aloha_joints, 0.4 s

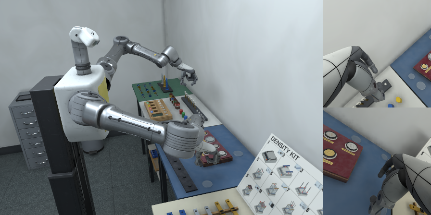R joints 72 49 -85 110 -142 69 -89, 581 -114 68, 2 0 -100, 100 0 2, 33, tips 14 17 125, 17 85 126, 7 47 80, -11 44 71. L joints 63 98 -68 129 64 -52 58, 580 410 292, 0 -1 -100, -100 2 0, 14, tips 16 -29 123, 18 -72 124, 7 -47 80, -11 -44 71. Torso joints 776. Base. Camera 336 -1167 851, 4 91 -40, 100 -7 -6
[1.099, 1.716, -1.182, 2.245, 1.121, -0.914, 1.019, 0.14, 0.016, -0.029, 0.123, 0.018, -0.072, 0.124, 0.007, -0.047, 0.080, -0.011, -0.044, 0.071, 1.256, 0.854, -1.490, 1.922, -2.485, 1.210, -1.560, 0.32, 0.014, 0.017, 0.125, 0.017, 0.085, 0.126, 0.007, 0.047, 0.080, -0.011, 0.044, 0.071, 0.776, 0.000, 0.000, 0.000]

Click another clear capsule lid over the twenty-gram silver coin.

[1.098, 1.714, -1.183, 2.243, 1.118, -0.913, 1.019, 0.14, 0.016, -0.030, 0.123, 0.017, -0.072, 0.124, 0.007, -0.047, 0.080, -0.011, -0.044, 0.071, 1.199, 0.991, -1.504, 2.003, -2.527, 1.187, -1.533, 0.32, 0.014, 0.016, 0.125, 0.017, 0.086, 0.126, 0.007, 0.047, 0.081, -0.011, 0.044, 0.071, 0.777, 0.000, 0.000, 0.000]
